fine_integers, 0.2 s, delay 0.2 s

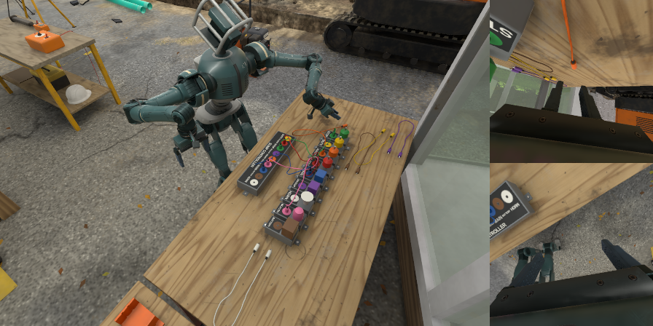R 399 -442 235, 0 0 -100, 0 -100 0, 110. L 533 354 88, 47 62 -63, -80 60 0, 32. Base. Camera 1105 -741 988, -53 41 -74, 65 76 -4
39922,-44234,23506,-31414,3,-5,11000,53321,35367,8781,-10275,20537,4932,3159,0,0,0

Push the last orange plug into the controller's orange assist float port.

39893,-44227,23487,-31412,2,-6,11000,53743,34975,6366,-11108,20526,5353,3159,2,4,2
